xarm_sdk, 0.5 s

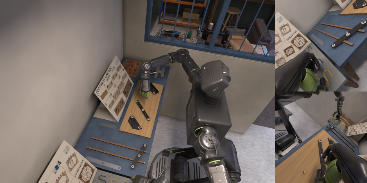R 369 -271 885, -5 1 -100, -10 99 2, 20, tips 16 22 107, 17 71 107, 7 44 74, -9 40 66, -22 39 59. L 321 363 847, 0 0 -100, -94 34 0, 20, tips 17 -23 106, 17 -71 107, 6 -43 75, -10 -40 66, -21 -39 60. Base. Camera 326 735 1950, 8 -70 -71, -99 -16 4
right.set_servo_cartesian([368.6, -271.1, 885.0, 178.9, -3.0, -174.1])
right.set_gripper_position(178)
right.move_thumb(16.3, 22.5, 106.7)
right.move_index(16.9, 71.4, 107.5)
right.move_middle(6.5, 43.7, 73.7)
right.move_ring(-9.5, 39.9, 65.9)
right.move_little(-21.6, 38.8, 59.1)
left.set_servo_cartesian([321.2, 363.0, 847.4, 179.8, -0.1, -109.9])
left.set_gripper_position(174)
left.move_thumb(16.6, -22.7, 106.3)
left.move_index(17.0, -71.1, 107.2)
left.move_middle(6.0, -43.5, 74.6)
left.move_ring(-9.8, -40.0, 66.5)
left.move_little(-21.4, -39.1, 60.0)
base.move(0.0, 0.0, 0.0)

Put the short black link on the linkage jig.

right.set_servo_cartesian([361.3, -305.3, 887.1, 179.1, -1.8, -153.5])
right.set_gripper_position(175)
right.move_index(16.4, 71.6, 107.2)
right.move_middle(6.6, 43.7, 73.8)
right.move_ring(-9.5, 39.9, 66.0)
right.move_little(-21.5, 38.8, 59.2)
left.set_servo_cartesian([321.2, 363.2, 847.2, 179.8, -0.1, -109.9])
left.set_gripper_position(176)
left.move_thumb(16.6, -22.6, 106.3)
left.move_index(16.9, -70.4, 107.1)
left.move_middle(6.0, -43.5, 74.7)
left.move_ring(-9.7, -40.1, 66.2)
left.move_little(-20.9, -39.2, 59.6)
base.move(0.1, 0.0, 0.0)
